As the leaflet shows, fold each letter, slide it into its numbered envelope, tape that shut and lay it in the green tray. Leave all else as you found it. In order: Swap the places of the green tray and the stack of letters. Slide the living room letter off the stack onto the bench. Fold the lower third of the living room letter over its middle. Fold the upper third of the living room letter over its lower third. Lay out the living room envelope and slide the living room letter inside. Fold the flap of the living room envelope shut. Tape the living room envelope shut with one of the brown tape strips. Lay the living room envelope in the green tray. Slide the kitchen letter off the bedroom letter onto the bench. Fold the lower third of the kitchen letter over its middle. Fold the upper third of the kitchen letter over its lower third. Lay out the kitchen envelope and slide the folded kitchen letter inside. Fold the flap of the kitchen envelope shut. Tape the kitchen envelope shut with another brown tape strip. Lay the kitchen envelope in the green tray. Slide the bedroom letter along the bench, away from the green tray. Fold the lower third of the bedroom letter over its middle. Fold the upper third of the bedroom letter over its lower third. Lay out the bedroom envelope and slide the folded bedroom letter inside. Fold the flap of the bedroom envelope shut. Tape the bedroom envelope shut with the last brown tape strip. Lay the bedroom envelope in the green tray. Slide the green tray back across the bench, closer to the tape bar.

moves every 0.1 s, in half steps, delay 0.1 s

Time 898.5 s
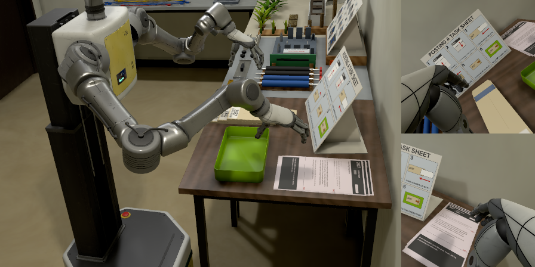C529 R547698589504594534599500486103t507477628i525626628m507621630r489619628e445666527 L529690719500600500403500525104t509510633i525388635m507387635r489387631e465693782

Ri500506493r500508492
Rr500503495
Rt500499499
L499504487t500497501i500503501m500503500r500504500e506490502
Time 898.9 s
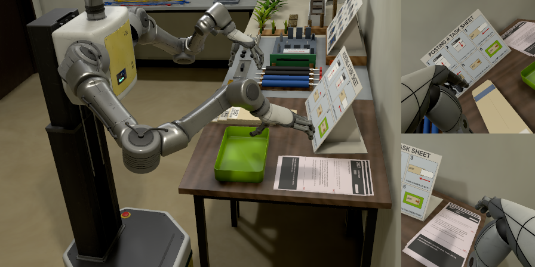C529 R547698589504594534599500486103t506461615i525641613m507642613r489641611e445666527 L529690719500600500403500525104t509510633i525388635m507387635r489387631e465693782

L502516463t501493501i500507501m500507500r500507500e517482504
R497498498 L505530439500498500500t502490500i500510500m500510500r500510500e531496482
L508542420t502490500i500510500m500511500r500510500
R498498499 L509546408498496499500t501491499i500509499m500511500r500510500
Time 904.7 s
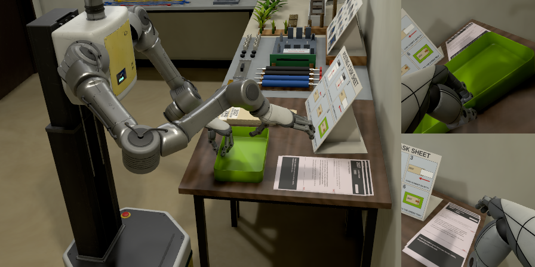C529 R547698589504594534599500486103t506461615i525642612m507643612r488643608e445666527 L499742639500600500402500519000t517459634i525443635m506442635r489443632e464722727

Lt504464481i495521490m499509496r500506497
Lt504464481
Lt504465481i496522489
Lt504465481r500504498
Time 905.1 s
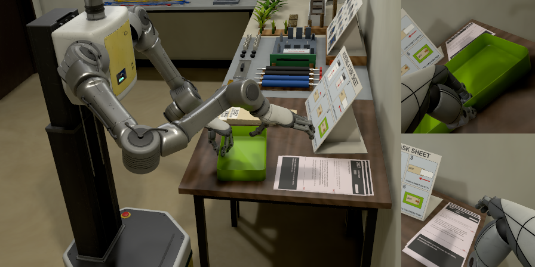C529 R547698589504594534599500486103t506461615i525642612m507643612r488643608e445666527 L499742639500600500402500519000t517457634i524444636m505444634r489445631e464722727

Lt504465481
Lt504465481
Lt504465481
Lt504465481
L497492501499500497500t504465481
L496482502499500494500t504465481i494522488
L496472502500500493500t503465481
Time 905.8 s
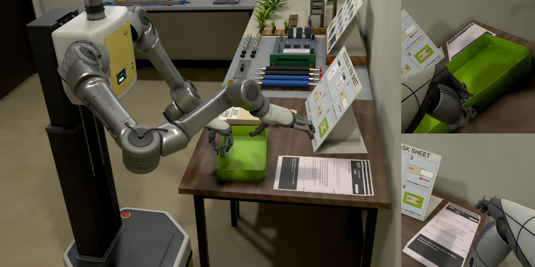C529 R547698589504594534599500486103t506461615i525642612m507643612r488643608e445666527 L499741639501600499402501519000t517457634i526444636m505444634r488445631e464722727

L496470502500500493500t503465481
L497470501498500492500t503465482m501508496
L499470502498502492500t503465482i494523488
L499476502t503466482
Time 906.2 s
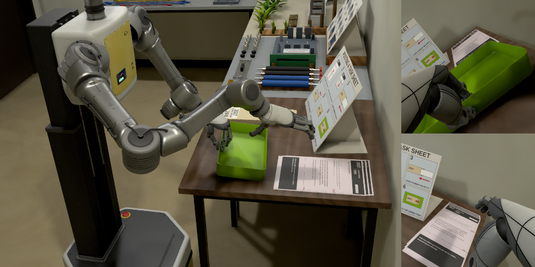C529 R547698589504594534599500486103t506461615i525642612m507643612r488643608e445666527 L499736639506600499402506519000t517457633i526444635m506444635r488444631e465722726

L498486503499500497500t503466482e510494499
Lt503466482
L499498502t503466482
Lt503466482i495524487
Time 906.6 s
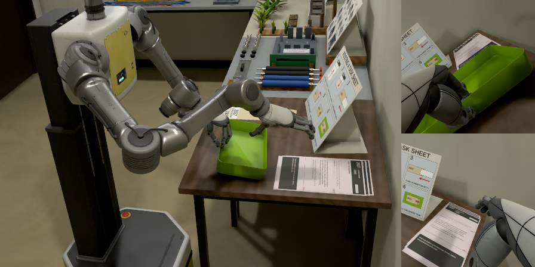C529 R547698589504594534599500486103t506461615i525642612m507643612r488643608e445666527 L499733639508600498402508519000t517456633i525443636m507444635r488444631e466721726

Lt503466482
L498496503499500497500t503466482
L502488511500502493500t502467482i495525487
L508480521498502489500t502467482
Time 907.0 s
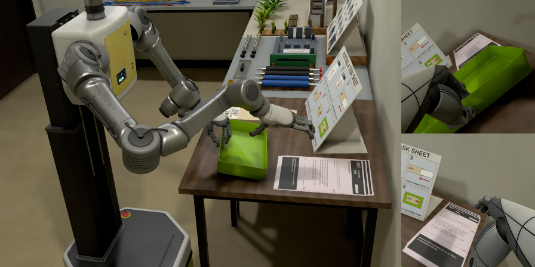C529 R547698588504594534599500486103t506461615i525642612m507643612r488643608e445666527 L499733640509600498402509519000t517456633i524443636m507444635r488444631e466721726

L510476525497504486500t502467483
L509476527496504483500t502467483
L509474527496504483500t502467483
L511474528497504486500t502467483
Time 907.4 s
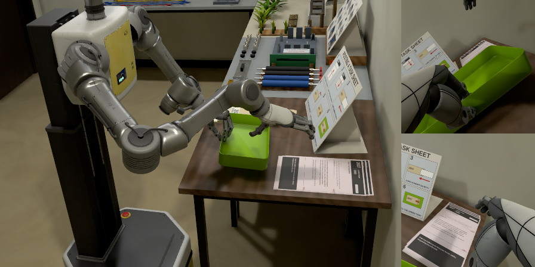C529 R547698589504594534599500486103t506461615i525642612m507643612r488643608e445666527 L502728644519598496404520522000t517456633i525443636m507444635r488444631e467719732

L510476525497504486500t502467483
L511478524497502486500t502467483r501506497e512486534
L505484515t502467483m499508496
L503492507499500494500t502467483
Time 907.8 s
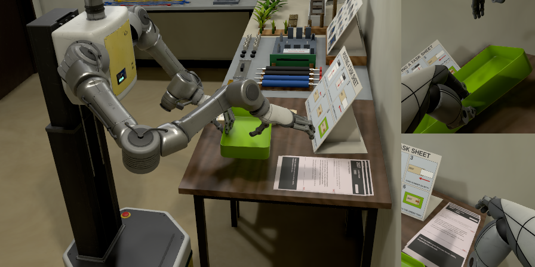C529 R547698589504594534599500486103t506461615i525642612m507643612r488643608e445666527 L505724649528596493407529523000t517456633i525443636m507444635r489444631e469717739

L499498502t502467483r500505498
Lt502467483
L500498504t502467483
L516498520t502467483
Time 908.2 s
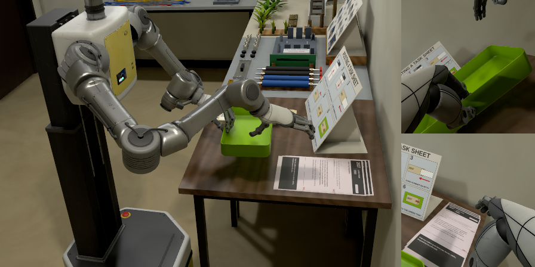C529 R547698589504594534599500486103t506461615i525642612m507643612r488643608e445666527 L505724649529595493407530523000t518456633i525443636m507444635r489444631e469717740

R501500503 L536498537500502500500t502467483r500506497
R519516512 L550498548t502468483
R542534524 L556498554t502468483i494526486e515464566
R561552534 L559498556t502468483e514460568
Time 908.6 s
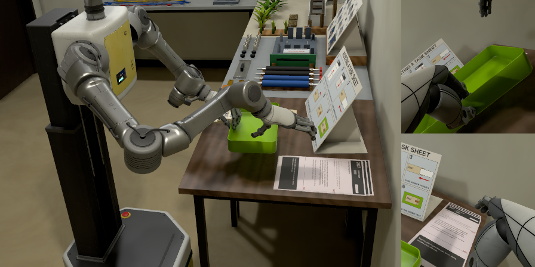C529 R550701590504594534599501486103t506461615i525642612m507643612r488643608e446667528 L513724657528596493407529524000t517456633i525443636m507444635r489444631e470714748

R574560540 L559498556t502468483e509460567
R577568542 L556498557499502497500t502468484
R579566543498500499500 L554496556t502468484
R576570541 L552496552t501468484
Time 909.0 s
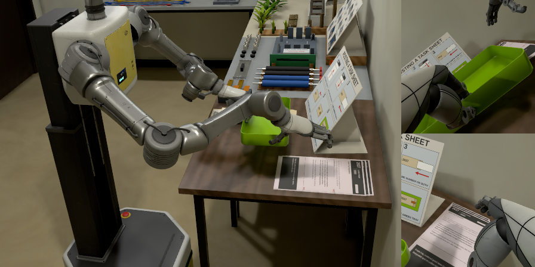C529 R564712596503594534599501487103t506461615i525642612m507643612r488643608e457672541 L524724667528596493408529525000t517456633i525443636m507444635r489444631e472705761

R569570537 L545498545t501468484
R546574525 L526498526t501468484
R525574513 Lt501468484
R507572504 Lt501468484
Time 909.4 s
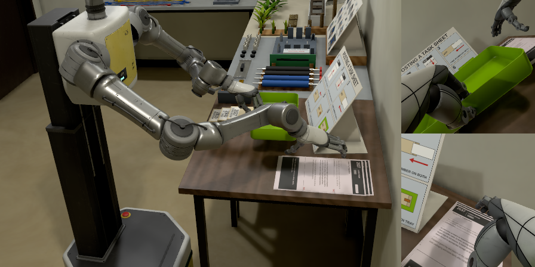C529 R578729604502594534599502487103t506461615i525642612m507643612r488643608e468677557 L534724676528596492408529525000t517457633i525443636m507444635r489444631e472699770

R500564500 Lt501468484
R497540498 Lt501468484
L497498501500502500500t501468484
Lt501468484
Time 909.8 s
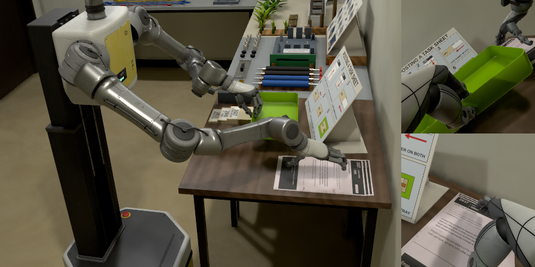C529 R579740604503594534599501487103t506461615i525642612m507643612r488643608e468682563 L533724676529596492408530525000t517457633i525443636m507444635r489444631e472700770

L498496499t501468484
R498502499 Lt501468484i494526486
R498520499 Lt501468484
R499538502 Lt501468484
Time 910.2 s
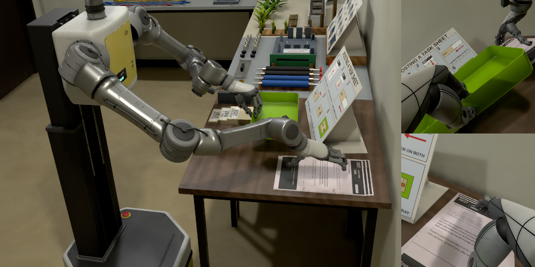C529 R579740604504594534599501487103t506461615i525642612m507643612r489643608e467682563 L533724676528596492408529526000t517457633i525443636m507444635r489444631e472699770

R499544502 Lt501468484
R497538501 Lt501468484
R497520498e504502509 Lt501468484
Lt501468485
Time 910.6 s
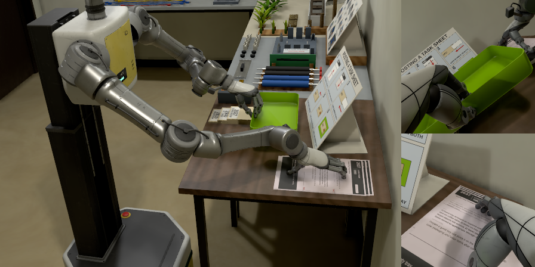C529 R579749604503594534599501487103t506461615i525642612m507643612r489643608e468685567 L534724676528596492408529526000t517457633i525443636m507444635r489444631e472699770

Rr500500501 Lt501468485
Lt501468484
R496502500 Lt501468484
R496506500r499499501 Lt501468484
R496508500 Lt501468484i494527485
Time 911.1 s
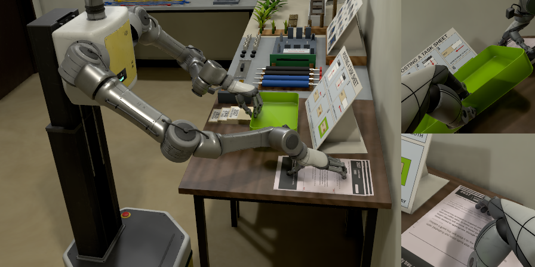C529 R579749604504594534599501487103t506461615i525642612m507643612r489644608e468685566 L533724676528596492408529526000t517457634i525444636m507444635r489444631e472699770

R492508502 Lt501468484
R487508501m499499501 Lt501468484
R477508502r499498502 Lt501468484m499507496
R467508503 Lt501468484
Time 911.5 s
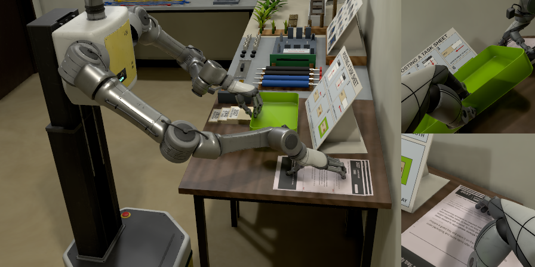C529 R579749605504594533599500487103t506461614i525642612m507644612r489644607e467685566 L533724676528596492408529526000t517457634i525444636m507444635r489444631e472699770

R457508504 Lt501468484
R452508505 Lt501468484r500505498
R443508504r499497502 Lt501468484
R435508506m499498502 Lt501468484
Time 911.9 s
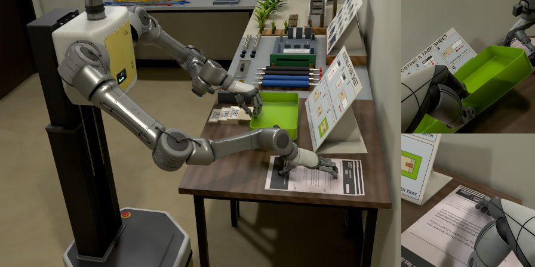C529 R572749605504594533599500487103t506461614i525642612m507644612r489644608e462689561 L533724676528596492408529526000t517457634i525444636m507444635r489444631e472699770

R428508509r499497503 Lt500468484r500506497
R423508510 Lt500469484
R418508510m499497501r499497503e443526466 Lt500469484
R414510509502502501500e440524467 Lt500469484
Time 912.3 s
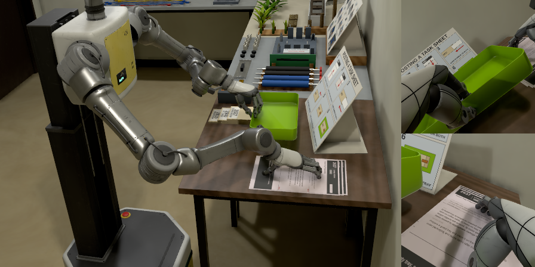C529 R557749607505594533599500486103t506461614i525642612m506643613r489644608e452695554 L533724676528596492408529526000t517457633i525444636m507444635r489444631e472699770

R411510510r499497502 Lt500469485
R409508509 Lt500469485
R408508510 Lt500469485
R410510511r499497501 Lt500469485
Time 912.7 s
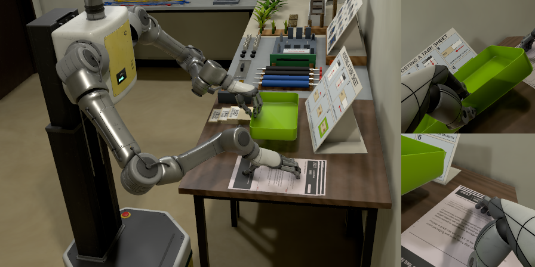C529 R539749609505594533599500485103t506461614i525642612m506642612r489643609e439700547 L533724676528596492408529526000t517457633i525444636m507444635r489444631e472699770

R410508511m500500501 Lt500469485
R413510511502500501500e441516481 Lt500469485
R415510510 Lt500469485
R419510508 Lt500469485
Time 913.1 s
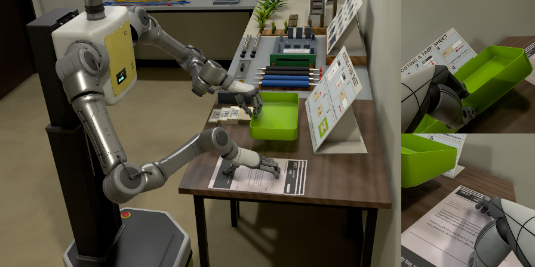C529 R524749611505594533599500485103t506461614i525642612m506642613r489642608e426704543 L533724676528596492408529526000t517457633i525444636m507444635r489444631e472699770

R425510509 Lt500469485
R431510508 Lt500469485
R438510508502502501500m499500500 Lt500469485
R445510508 Lt500469485i494528484
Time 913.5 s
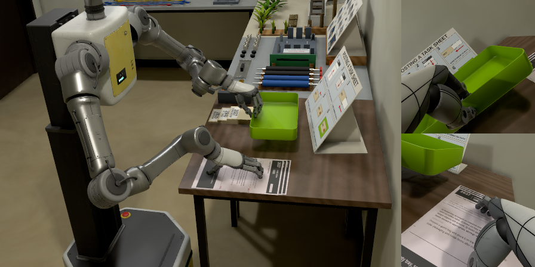C529 R509749613505594533599500485103t506461614i525642612m506642613r489643608e415706541 L533724676528596492408529526000t517457633i525444636m507444635r489444631e472699770

R454510506r499499502 Lt499469485
R462508504 Lt499469485
R473510502m500499500 Lt499469485
R480506502e492498495 Lt499469485
